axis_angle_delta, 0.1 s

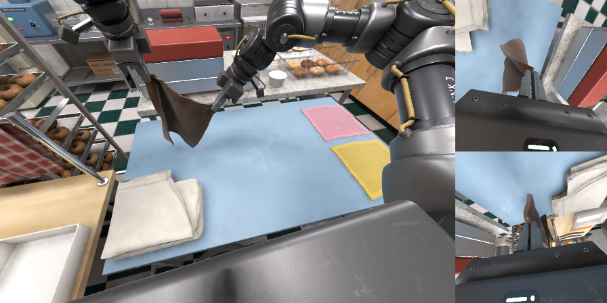R 565 -88 1109, 14 56 -81, -98 21 -2, 3. L 593 96 1223, 37 -1 -93, 93 -2 37, 4. Base. Head -14 52. Camera 123 -19 1423, 60 -15 -78, -25 -97 0

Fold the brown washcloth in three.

right position: 0.2 -0.9 1.3; rotation: -0.92 -0.38 0.09 6.2; gripper: 0.0
left position: -0.2 0.2 -0.7; rotation: -0.60 0.08 0.79 0.1; gripper: 0.0
base: 0.0 0.0 0.0
